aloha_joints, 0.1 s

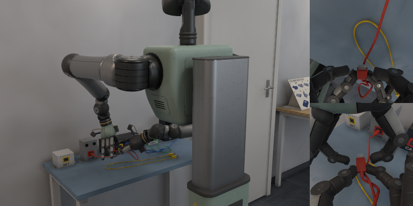R joints 15 31 -61 110 4 -36 121, 511 46 871, 66 56 -50, 65 -76 2, 9, tips 0 -14 143, 23 85 143, 0 13 146, -23 78 145. L joints 95 14 -128 80 -49 25 -70, 526 62 867, -20 -17 -96, 64 -76 0, 36, tips 0 28 129, 23 -101 131, 0 -26 131, -23 -98 133. Torso joints 798. Base. Camera -818 795 1423, 79 -58 -20, -59 -80 -1
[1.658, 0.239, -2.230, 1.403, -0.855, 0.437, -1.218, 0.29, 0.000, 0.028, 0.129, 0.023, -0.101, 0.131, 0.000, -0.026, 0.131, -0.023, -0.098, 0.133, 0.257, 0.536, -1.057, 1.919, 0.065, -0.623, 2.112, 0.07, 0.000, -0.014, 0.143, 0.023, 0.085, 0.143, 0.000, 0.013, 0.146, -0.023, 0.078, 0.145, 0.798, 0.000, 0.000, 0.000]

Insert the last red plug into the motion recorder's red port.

[1.664, 0.241, -2.229, 1.405, -0.858, 0.441, -1.219, 0.29, 0.000, 0.028, 0.130, 0.023, -0.103, 0.129, 0.000, -0.026, 0.131, -0.023, -0.102, 0.129, 0.256, 0.536, -1.057, 1.919, 0.065, -0.624, 2.112, 0.00, 0.000, 0.022, 0.119, 0.023, 0.089, 0.140, 0.000, -0.037, 0.103, -0.023, 0.077, 0.146, 0.798, 0.000, 0.000, 0.000]
